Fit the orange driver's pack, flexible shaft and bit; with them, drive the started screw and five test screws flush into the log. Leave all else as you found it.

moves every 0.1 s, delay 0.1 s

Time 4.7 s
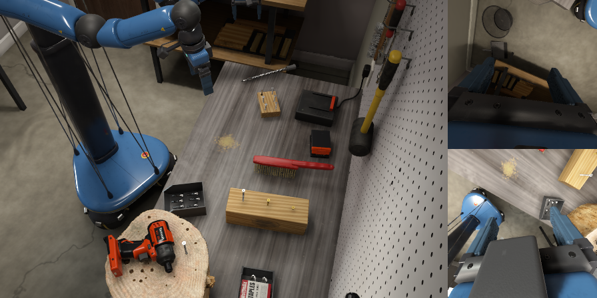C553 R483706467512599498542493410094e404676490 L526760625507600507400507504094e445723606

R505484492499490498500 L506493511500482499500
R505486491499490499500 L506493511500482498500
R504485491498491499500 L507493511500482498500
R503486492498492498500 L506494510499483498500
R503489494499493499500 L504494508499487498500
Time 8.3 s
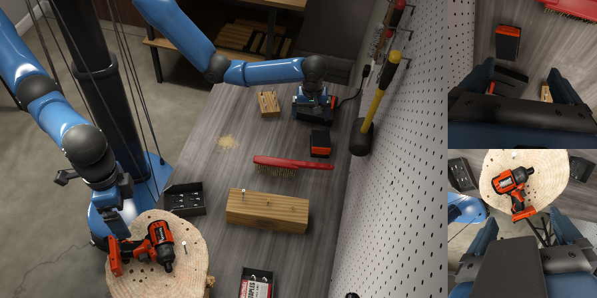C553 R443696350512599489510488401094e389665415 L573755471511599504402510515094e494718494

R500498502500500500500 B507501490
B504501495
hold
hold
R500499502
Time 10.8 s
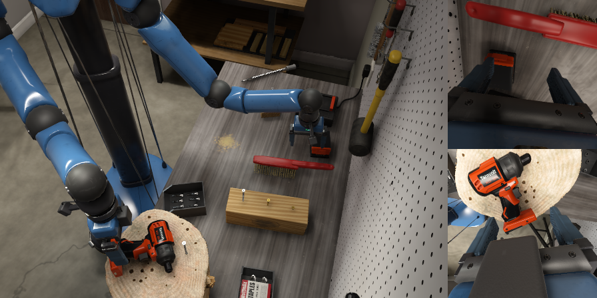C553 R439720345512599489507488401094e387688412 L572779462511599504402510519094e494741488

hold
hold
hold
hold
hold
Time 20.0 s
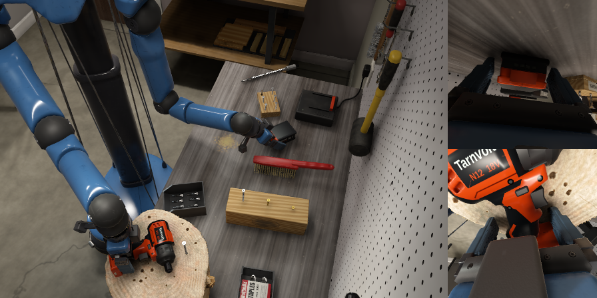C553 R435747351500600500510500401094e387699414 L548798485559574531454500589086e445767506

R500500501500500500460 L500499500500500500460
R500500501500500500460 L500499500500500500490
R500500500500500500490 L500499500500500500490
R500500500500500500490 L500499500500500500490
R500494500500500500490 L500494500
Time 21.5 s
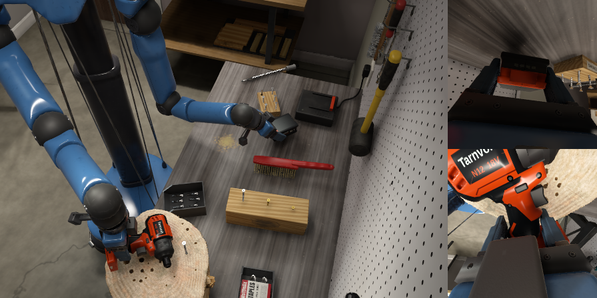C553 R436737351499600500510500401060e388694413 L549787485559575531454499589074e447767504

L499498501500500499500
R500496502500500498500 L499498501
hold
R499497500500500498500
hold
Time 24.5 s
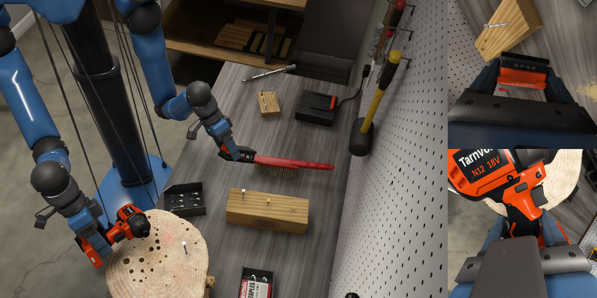C553 R424733350539586467537452420060e371732422 L503755433539583460456555571074e447766499

R492497506489493491500 L465475465486505512500
R492497508489493491500 L466475465487505513500
R490496511489493492500 L467475466487505513500
R489495513488493492500 L467476467488505514500
R489496516488494492500 L467475469490506515500
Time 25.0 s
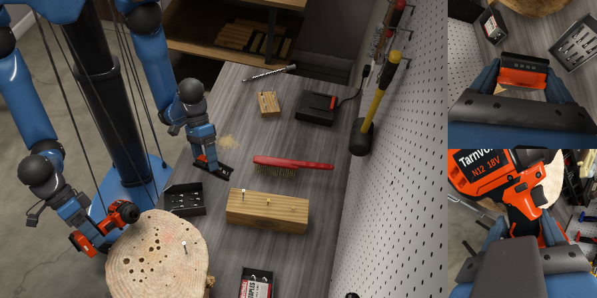C553 R419732354555571456539431439060e362744430 L484743413515577438447559561074e451764489

R488498517488494492500 L466473470491507516500
R488501518488494493500 L464472471492507516500
R489505519487495494500 L462469473494507516500
R490508518485496494500 L460467474494506516500
R492511517484496494500 L458466476494506515500
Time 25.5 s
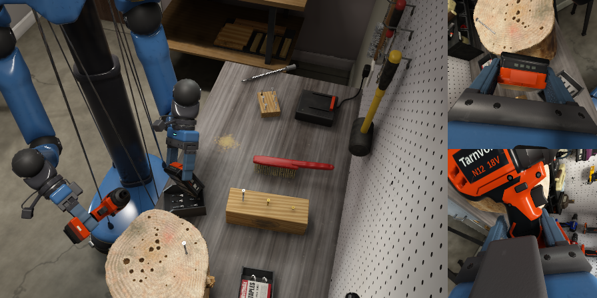C553 R413734363567552447536414463060e351757446 L465728397485568428438550561074e456759476

R492511517485497494500 L456466477494506515500
R491510519486498494500 L456466478494505515500
R491508521486499493500 L456467481495505514500
R494508523487503492500 L453469489497506514500
R498507524488506492500 L451471498498506515500
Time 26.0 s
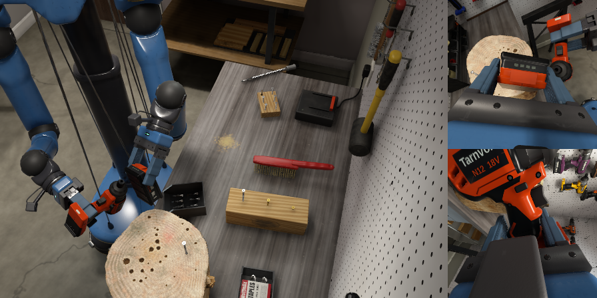C553 R409741372573527437528405491059e340766469 L441712385460554426432537563074e454753463

R503504523489507492500 L450472506499507515500
R505499522491508493500 L449473511499508515500
R506496522492507494500 L448475513500508516500
R506492524492505493500 L448478513501509516500
R504485526492503493500 L451490512502508513500
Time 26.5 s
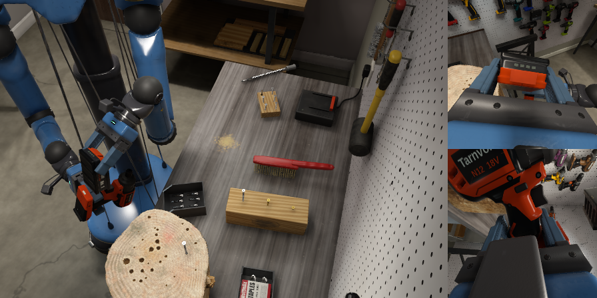C553 R411743384565507424518402507059e330767489 L414698389437540433433517573074e447750457

R502480526492501493500 L458502510502507511500
R501484517494500495500 L473514506501505507500
R501492507 L489523501
L499524498
R501498500 L501520498
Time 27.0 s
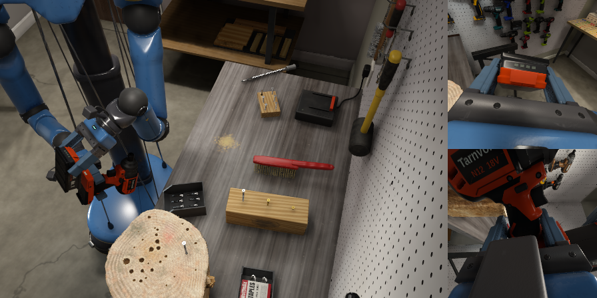C553 R412737393564494423512402517059e324766494 L398704392427532440439507579074e440755464

L500511499
hold
hold
L499498502
hold
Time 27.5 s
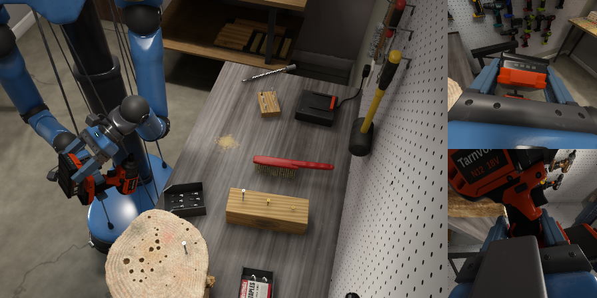C553 R413738392564494423512402517059e324766494 L398709391427532440439507579074e440757469

L500499501500500501500
L501502502499501501500
L501508504497503501500
L501511505496504500500
L501512504497503500500
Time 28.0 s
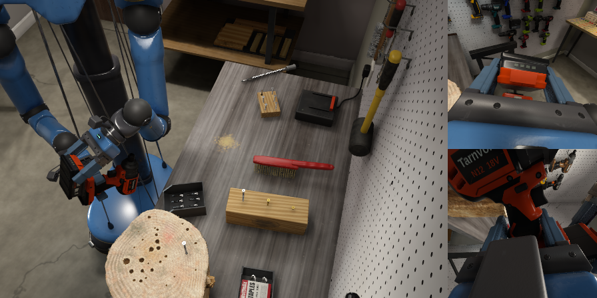C553 R413738392564494423512402517059e324766494 L398712392425530442441508580074e440759471

L500511502
L499511500
L498510499
L497508498
L497508498
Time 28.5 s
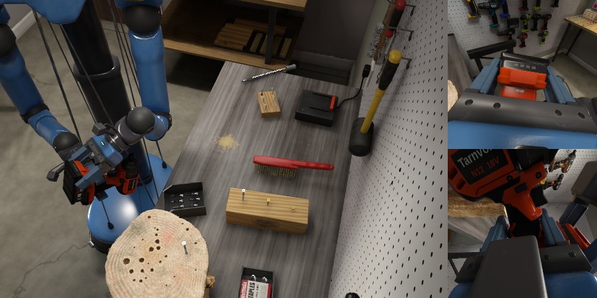C553 R413738392564494423512402517059e324766494 L398718391424530443443509581074e440761477

L497508498
R500496501 L497507499
R500494502500500499500 L498505500
R500493502499500499500 L498504500500500500500
R501490502498500499500 L498505500
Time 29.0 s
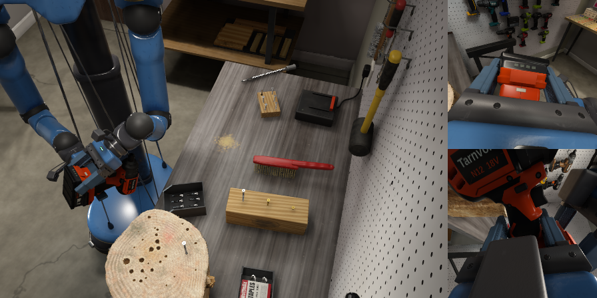C553 R413738392564495423512402517059e324766494 L397722390424530443442509581074e440762479

R501489502497500499500 L498505500500500500500
hold
R501490502498500500500 L498504500
R501493502499500500500 L499502501
R500496501500500499500 L500500501
R500498501501500499500 L500498501499500501500
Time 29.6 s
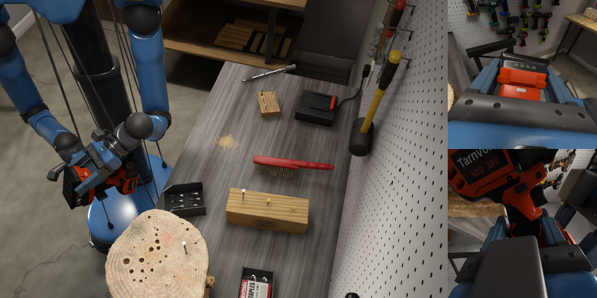C553 R413738392563494423512402517059e324766494 L397722390424530443442509581074e440762479

R499500500502500499500 L500497501
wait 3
L500498502499500500520
hold
R500499501
hold
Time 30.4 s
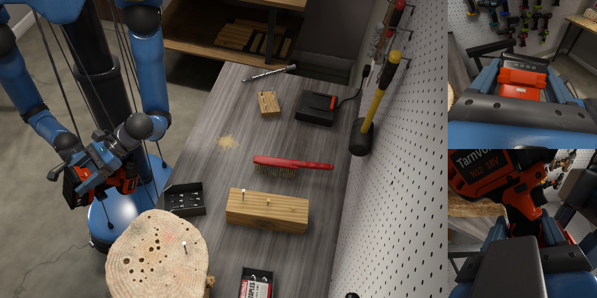C553 R412738392563495423512402517059e324766494 L397722390424529442442509581074e440762479

hold
hold
L505498506
L515494513
L522491518
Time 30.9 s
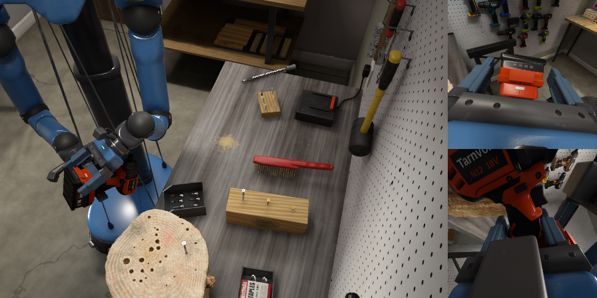C553 R412739392563496423511402515059e324766494 L399721391424529442442509581094e440762480

L524490520
R502501503502499499500 L525495514500499498500
R506509504506498499500 L528503503500498495500
R510517505510497499500 L534510494500496492500
R514521507513495498500 L544516490499495489500
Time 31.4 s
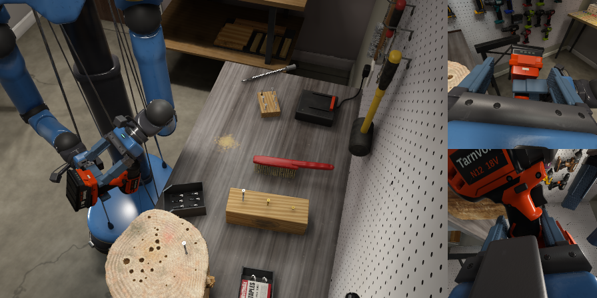C553 R414742393565500424511401509059e324766494 L414719397427532440441513580094e445762481

R516523509515494498500 L551518490499494488500
R516523511516494499500 L553517491500494487500
R516520512516494499500 L553518494501494487500
R514515513516494498500 L552519497501495487500
R513510513517494498500 L551521499501495487500
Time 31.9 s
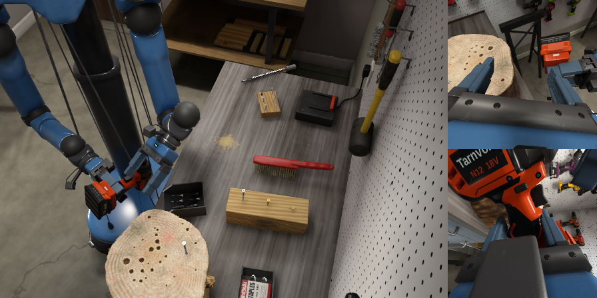C553 R423755398573520435509402481059e326766492 L442730392442547433437527573094e452761479

R512505513517493498500 L548522502501495488500
R512500513516493497500 L545522505501496489500
R511498513516492497500 L542521507502497489500
R510496513516491498500 L540520509502497490500
R508496513516491499500 L539518511502497491500
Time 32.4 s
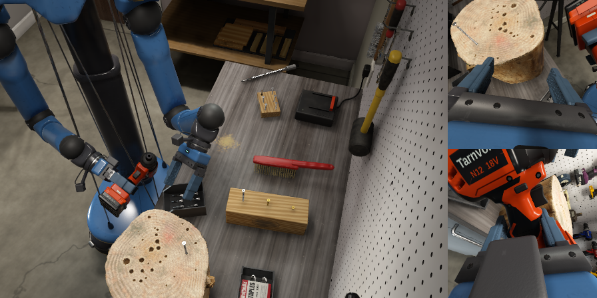C553 R430758405582535455511413452059e331767487 L467742393459560431440539570094e457761482

R507495514516491499500 L538517513503498491500
R505494514516490499500 L538515514504498491500
R505493513515490499500 L536514515503499492500
R506493511514489500500 L534513516503499493500
R508492511514489502500 L533511517504499494500
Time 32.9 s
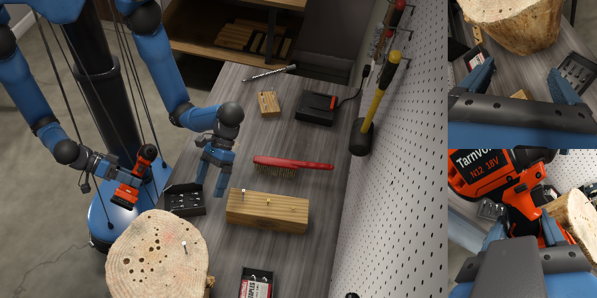C553 R434757412588544483521431431059e338767479 L488751400471569433444544570094e462760484

R511491509513489503500 L533511519504499494500
R518491511512489503500 L536511522504500493500
R527492515512489502500 L541512527505500492500
R525494513509492501500 L533509523504500494500
R512495507 L515504512502500497500
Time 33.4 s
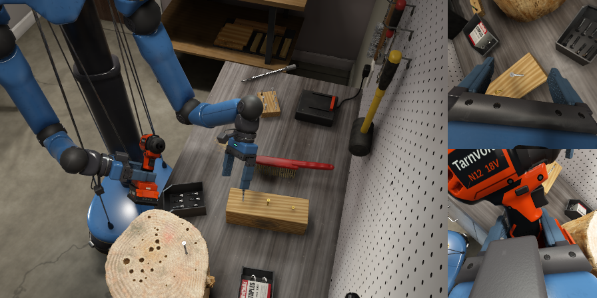C553 R445754418586549513540450423060e349764466 L509758411480577439449545573094e468759486

R500496503501499499500
R496497501 L497498501
hold
hold
hold
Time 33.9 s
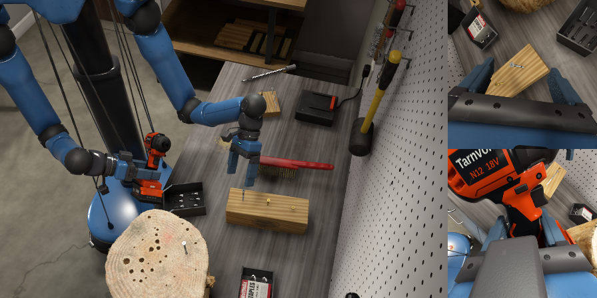C553 R446754419586549516542452423060e351763464 L510758413481578440450545574094e469759487

R500497500 L501500500
hold
hold
hold
R513497504503497500500 L517506515503500497500
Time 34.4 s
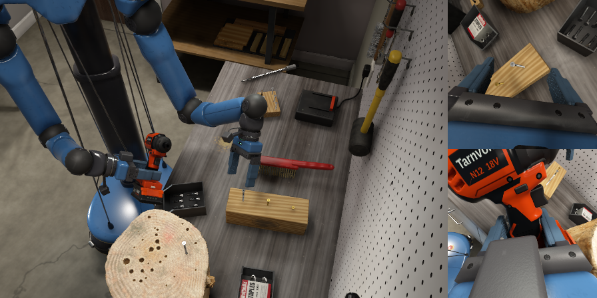C553 R447754419586549516542452423060e351763463 L511758413481578440450545574094e469759487

R528497507506494500500 L535513529505500494500
R535495506507493499500 L543517535506500494500
R533495503506493499500 L542519535506500494500
R529493501505494499500 L540518537506500493500
R524492500505495500500 L537516538506500493500
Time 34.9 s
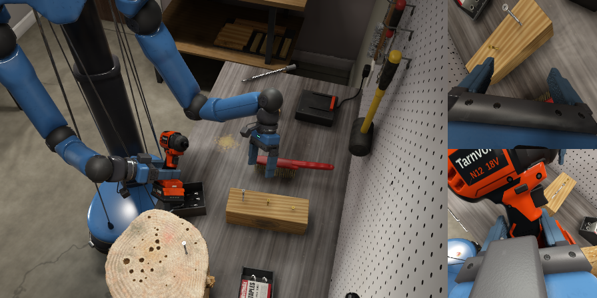C553 R462754420583547530551460424060e360759456 L530767428489584447455543578094e474758490

R521490501505496500500 L534513540506500494500
R519489502504496500500 L533512542507500494500
R518488504504497500500 L532513544507501495500
R517488505504497500500 L530513545507502496500
R515487506504497501500 L529512547508502496500
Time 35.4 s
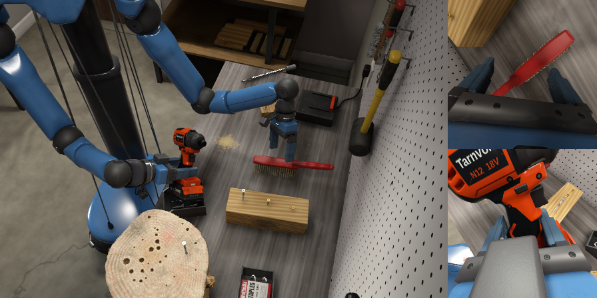C553 R474750421579545540557468424060e371751449 L549775450497591458460538584094e481756495

R513486506504497502500 L527511548508502496500
R511484506504496502500 L525508549508502497500
R509484506504495501500 L522506550508502497500
R507483507504495501500 L521504552508502497500
R507483507505495502500 L520503553508502498500
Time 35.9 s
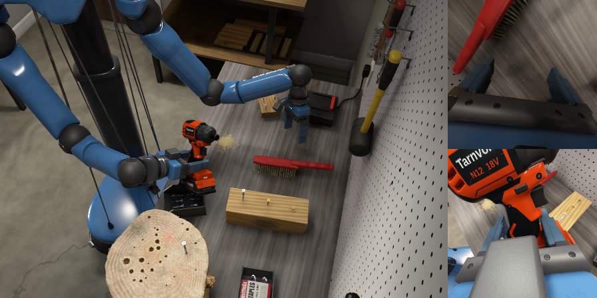C553 R481744424574545550564477427060e380744444 L564780477501596471466527590094e488752502

R506482507505494502500 L518501553508503499500
R505482507505494502500 L516500553508503499500
R504481507506493502500 L514498554507503500500
R503481508506493503500 L511498555507503501500
R502480508506493503500 L509497556508503501500
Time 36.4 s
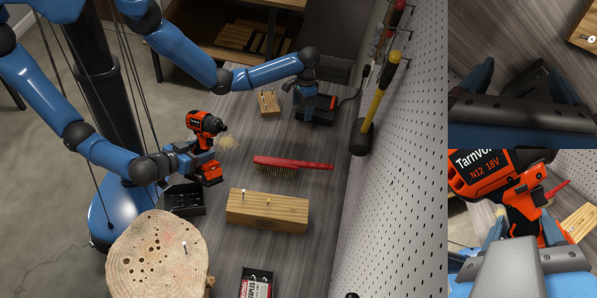C553 R485736428564543563574488433060e387735440 L574781506501599485471515595094e496747511

R501480508506493502500 L508496556508503500500
R501480508506493502500 L507495556508503500500
R500480509507493502500 L506495555507503500500
R500479509507493502500 L506494555507504500500
R499479509506494503500 L506494554507504500500
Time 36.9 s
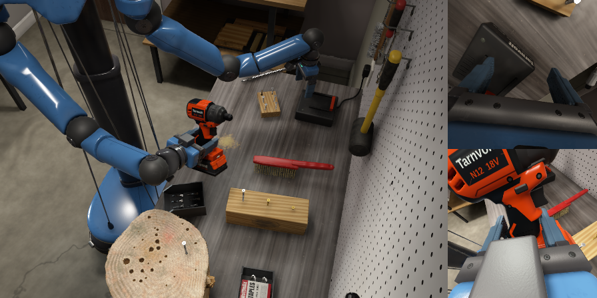C553 R486727432552537576582501443060e394725436 L579779536499600499477501597094e502740521

R499481507505495502500 L504495547506503499500
R499486506505496501500 L503496536505502499500
R499491503 L501497520
hold
R498496499500499499500
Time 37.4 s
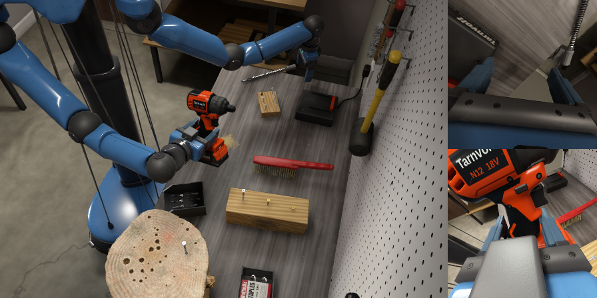C553 R487721435545533583586508450060e398718434 L581778555500600507482493598094e506734529

hold
hold
hold
hold
R498497501
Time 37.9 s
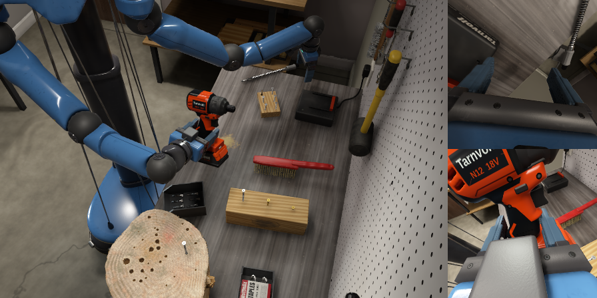C553 R487721435545533583586508450060e398717434 L581778555500600507482493598094e506735529

R498497501
R498497501
hold
hold
B501497502
B503487507
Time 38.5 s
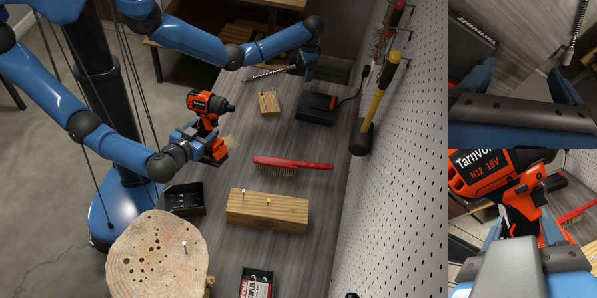C553 R486721435545533583586508450060e398718434 L581778555500600507482493598094e506735529

B507473514
B511460521
L493493498501500499500 B514451526
B516445529
B517442530
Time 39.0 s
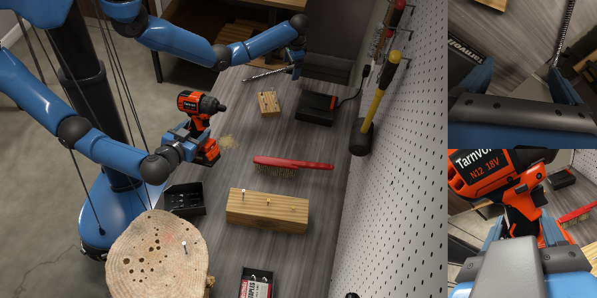C553 R478721435539533586589508456060e389718427 L565779559499600507476493597094e490735528

B516444530
B514450528
B512459524
B509470518
B505483510
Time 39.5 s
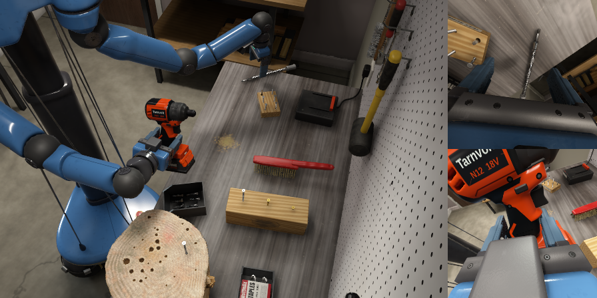C553 R458720428530533589594508465060e372718413 L532777562499600508465492593094e462735524

hold
hold
hold
hold
hold
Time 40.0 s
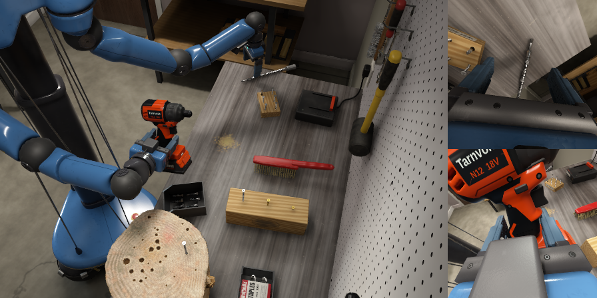C553 R457721428529533590594508467060e370718411 L528778563498600507464492593094e458735523

hold
hold
hold
hold
hold
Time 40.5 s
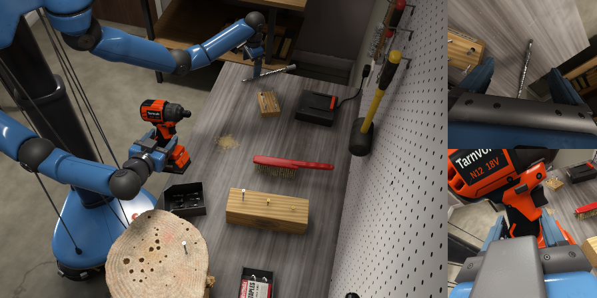C553 R456721428529533590594508467060e370718411 L527777562499600508464492593094e458735523

R499497501 L500515513499500502460
L500528522499500503460
L499530516500500502460
L499526506500500500460
L499515501500500499472
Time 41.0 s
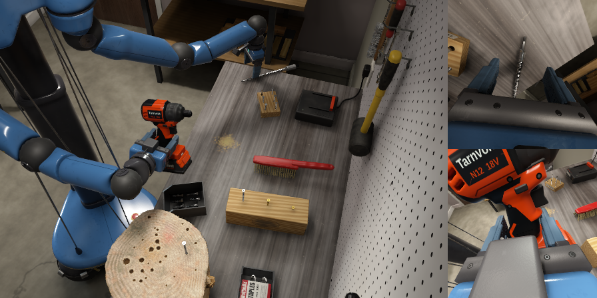C553 R457721428529533590594508467060e370718411 L528788569495600507464492593070e461730527

L499504500
hold
hold
hold
hold
hold
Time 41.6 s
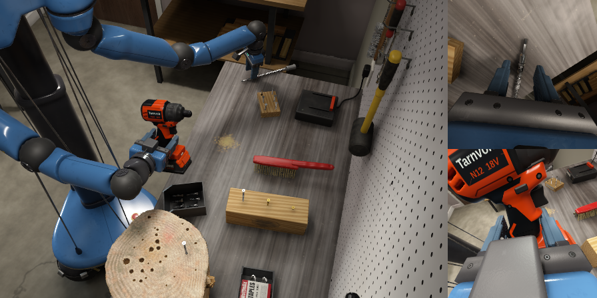C553 R457721428529533590594508467060e370718411 L528792569496600507464492593042e460731526

hold
R498497499
hold
hold
hold
L498503501500500500488
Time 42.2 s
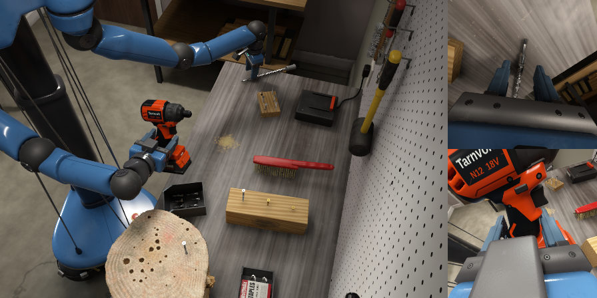C553 R457721428529533590594508467060e370718411 L528792569496600507464492593042e460731526

L497508500
L496512500500501500500
L496514500
L496513500
L498510501
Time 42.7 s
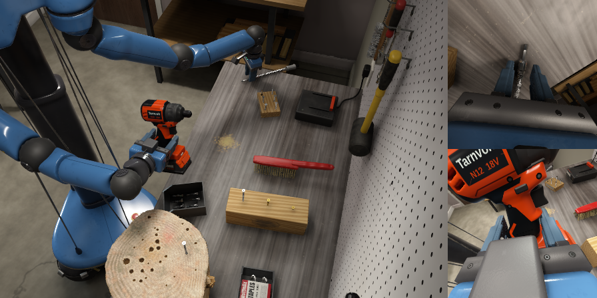C553 R457721428529533590594508467060e370718411 L527798568495600507465492593030e460731526

L498508501
L499505501
hold
L499501501500500500470
hold
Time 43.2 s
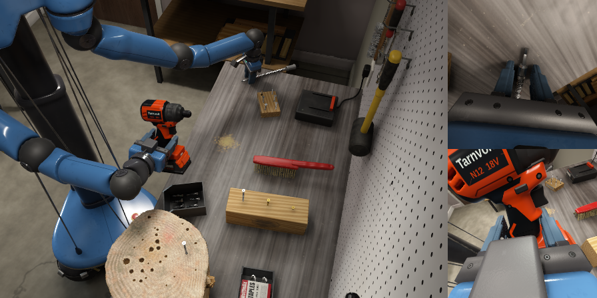C553 R456721428529533590594508467060e370718411 L527801569496600507465492593030e460731527

hold
hold
hold
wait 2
L499498501
L499496501
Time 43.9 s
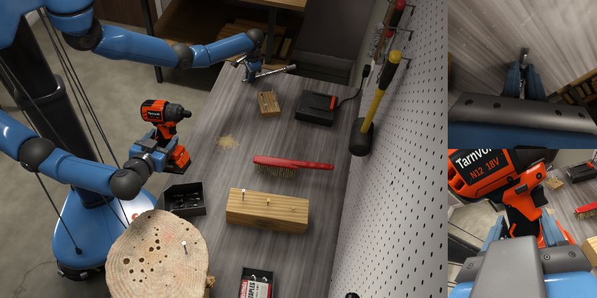C553 R457721428529533590594508467060e370718411 L527801568496600507465492593014e460731527

R499496500 L499492501
L499488500
L499484500
L499482500
L499480501
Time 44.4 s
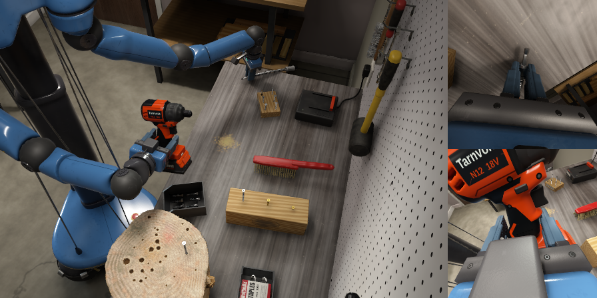C553 R457721428529533590594508467060e370718411 L527797569495600507465492593014e459732526

L499480501
L499482501
L499484500
L499486500
L499488501
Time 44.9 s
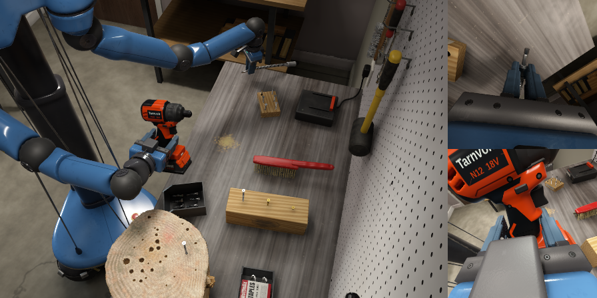C553 R457721428529533590594508467060e370718411 L527787569495600507465492593014e459732526

L499492501
L499495501
L499497500
hold
hold
